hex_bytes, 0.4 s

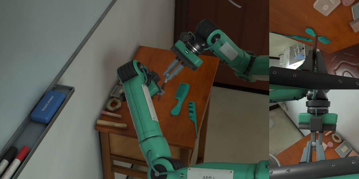R 99 968 1292, -68 67 -30, -61 -29 74, 11. L 71 1045 1301, 50 74 45, -41 -26 88, 10. Camera 1191, -1 62 78, 100 2 0

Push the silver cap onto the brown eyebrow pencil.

789801877800800800FFF800800800800800800FFF
